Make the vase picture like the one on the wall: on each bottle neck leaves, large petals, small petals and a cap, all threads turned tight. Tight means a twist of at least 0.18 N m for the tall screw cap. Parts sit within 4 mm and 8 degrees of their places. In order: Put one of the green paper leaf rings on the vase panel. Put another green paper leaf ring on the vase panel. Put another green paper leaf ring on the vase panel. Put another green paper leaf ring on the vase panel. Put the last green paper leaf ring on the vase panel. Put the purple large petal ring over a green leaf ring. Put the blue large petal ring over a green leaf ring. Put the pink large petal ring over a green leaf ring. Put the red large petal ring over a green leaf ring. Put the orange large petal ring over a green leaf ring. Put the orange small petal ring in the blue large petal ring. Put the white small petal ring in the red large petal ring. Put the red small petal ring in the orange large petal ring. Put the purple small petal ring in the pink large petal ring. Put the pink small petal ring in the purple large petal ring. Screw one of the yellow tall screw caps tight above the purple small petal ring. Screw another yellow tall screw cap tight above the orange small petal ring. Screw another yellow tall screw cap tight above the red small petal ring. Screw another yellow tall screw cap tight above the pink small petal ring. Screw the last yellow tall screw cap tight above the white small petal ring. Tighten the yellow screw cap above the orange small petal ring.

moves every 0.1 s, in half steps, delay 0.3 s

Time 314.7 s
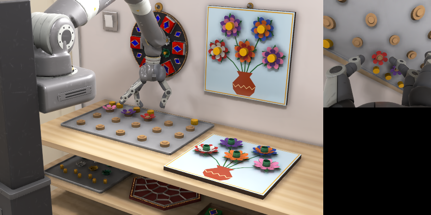C519 R491662732497600499400497495069t500453676i530624657m500545678r470622659e467529660

R497518503501484498500
R497508501
R500502500502498501500
hold
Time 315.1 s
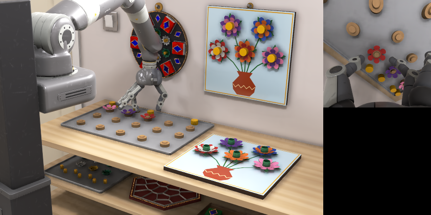C519 R488668737497600498403497475069t500453676i530624657m500545678r470622659e466539664

hold
hold
hold
hold
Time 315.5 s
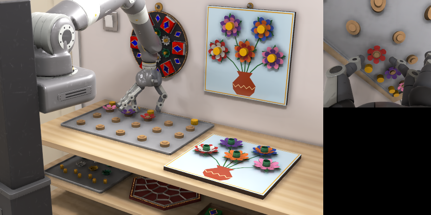C519 R488669738497600499404497473069t500453676i530624657m500545678r470622659e466539664

R501500498
R499500497
hold
hold
hold
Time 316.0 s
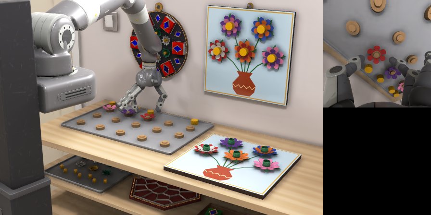C519 R488669737497600499404497473069t500453676i530624657m500545678r470622659e466539663

R502504501t500502500i500500501m500497500r500502498
R502510501i500496503m500496500r500499500
R502516501i500500501m500498500r500502498
R502520501t500503500i500497503m500497500r500502499
R502522501t500501500i500503498m500501500r500505496
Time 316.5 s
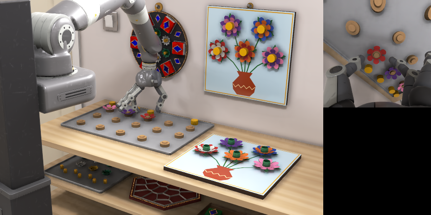C519 R488669737497600499404497473067t500453676i530625657m500544678r470622660e466539664

R500520500m500501500r500505496
R500518500m500501500
R500512500
R500506500
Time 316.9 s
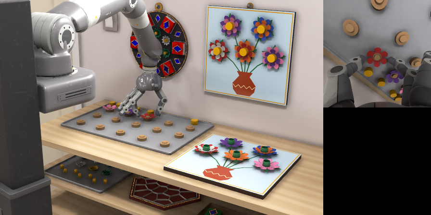C519 R488674738497600499404497473063t500455676i530624658m500542678r470622659e467543664

Rr500502498
hold
hold
Rt500505500m500495500r500502498
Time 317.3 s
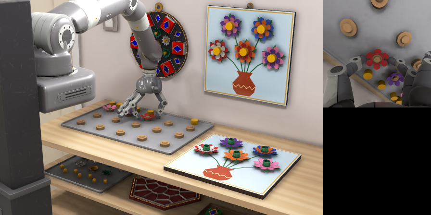C519 R488676738497600499404497473064t500455676i530625657m500542678r470623659e467545665

hold
Rt500505500m500495500
Rt500505500m500495500
Rt500505500m500495500
Rt500501500m500498500
Rt500501500i500498502m500496499r500501499
Ri500496503r500499501
R500496500t500503499i500495504m500495499r500498501
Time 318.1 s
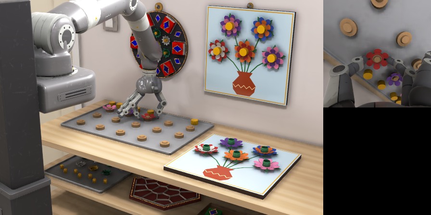C519 R488676738497600499404497473053t500461676i530625657m500537679r470622659e467545665

R500490500r500498501
R501478498i500494504r500499501
R501466496i500494504r500495503
R508452488500504500500
R519444475500510500500
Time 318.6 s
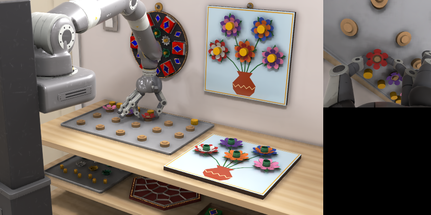C519 R488675738497600499404497473051t500461676i530620661m500536678r470619662e467544665

R534446456499516502500
R549460436499520502500
R558476422498524499500
R561490419498526499500
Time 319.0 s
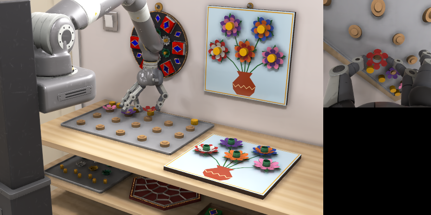C519 R490665735497600500403497477051t500462676i530614665m500536678r470614665e468535661

R561498419499526502500e529470463
R561500417499524502500
R561500417497524501500
R561500417498526499500
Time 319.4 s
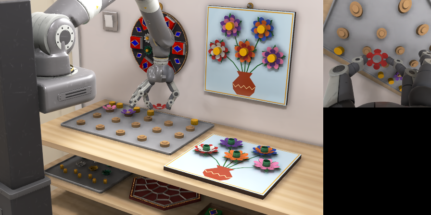C519 R502659719497600500400497495051t500462676i530614665m500535678r470614665e474523653

R561500419500526500500
R559500418500524500500
R560500417498524499500
R561500419500524500500
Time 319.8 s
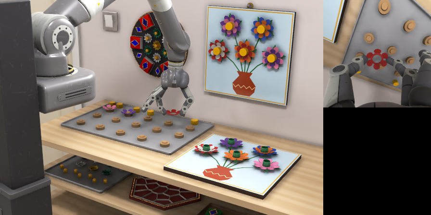C519 R516660700497600500401497514050t500462676i530614665m500535678r470614665e481518644

R563498420500524500500
R562500415500526500500e525494462
R561500417500526500500
R558500420498524499500
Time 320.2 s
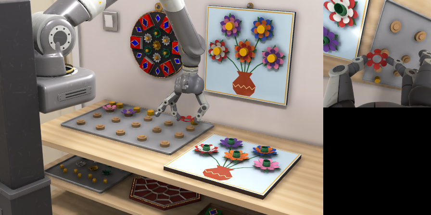C519 R529659682497600501406497533050t500462676i530614665m500535678r470614665e488515634

R561500419498524499500
R561500419500526500500
R561500417500526500500
R561502417500524500500
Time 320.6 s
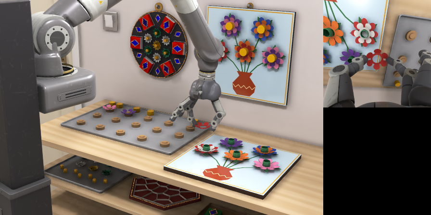C519 R543659663497600501414497551050t500462676i530614665m500535678r470614665e494514625

R555508424500524500500
R550512432500526500500
R539520448501526498500
R527526463501524498500e515524494
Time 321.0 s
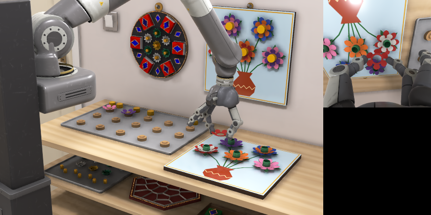C519 R557660645497600502426497567050t500462676i530614665m500535678r470614665e501516615

R516526478500520500500
R507520492500516500500
R503512497498510499500
hold
